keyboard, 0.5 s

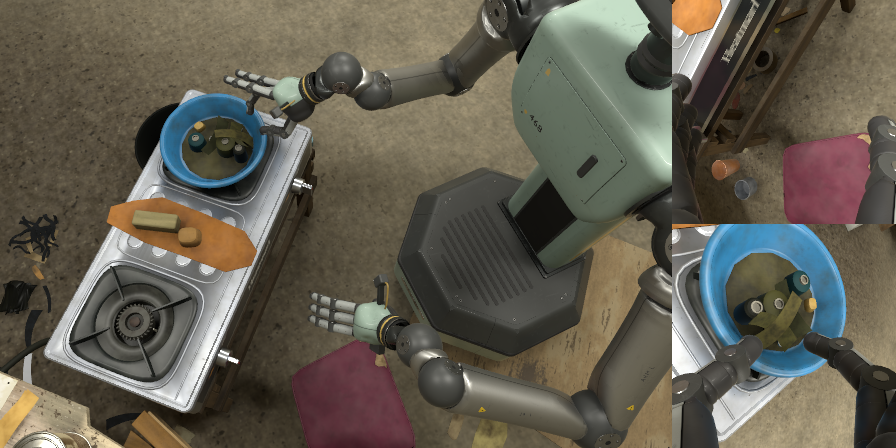R -142 1023 635, -74 67 -2, -55 -58 61, 31, tips 0 -26 145, 23 103 129, 0 23 146, -23 99 132. L 48 1105 248, -48 75 46, 87 45 17, 126, tips 0 76 145, 23 -74 147, 0 -74 147, -23 -74 147. Camera 1703, 2 93 36, 100 -2 0

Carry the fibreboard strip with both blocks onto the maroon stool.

R> d25 r15 s48 i6 q13 j13 x1 index 0 -1 0 middle 0 2 0 ring 0 -1 2 L> a58 r25 w34 k8 e4 j1
